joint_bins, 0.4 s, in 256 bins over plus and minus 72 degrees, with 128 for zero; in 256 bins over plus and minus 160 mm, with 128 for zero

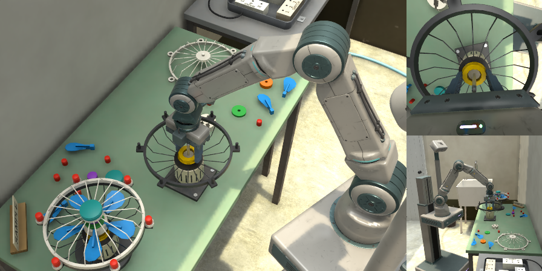R joints -24 26 9 107 -6 48 -70, 472 253 125, 0 0 -100, -96 -28 0, 54. Torso joints 481. Base. Camera -213 714 1199, 51 -38 -77, -60 -80 0

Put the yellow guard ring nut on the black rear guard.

115 128 111 128 138 128 199 112 128 128 128 128
